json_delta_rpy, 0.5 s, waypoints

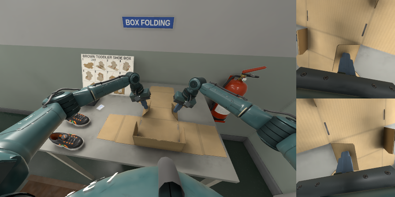R 557 -89 65, 0 33 -95, 0 95 33, 0. L 558 94 66, 0 -33 -95, -1 95 -33, 0. Base. Head 9 41. Camera 112 12 532, 74 11 -66, 15 -99 0

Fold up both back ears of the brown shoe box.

{"right": {"position": {"x": 0.1, "y": 32.2, "z": -43.7}, "rotation": {"roll": -8.9, "pitch": 0.2, "yaw": 0.0}}, "left": {"position": {"x": -0.4, "y": -31.5, "z": -43.1}, "rotation": {"roll": 8.5, "pitch": 0.1, "yaw": -0.1}}}
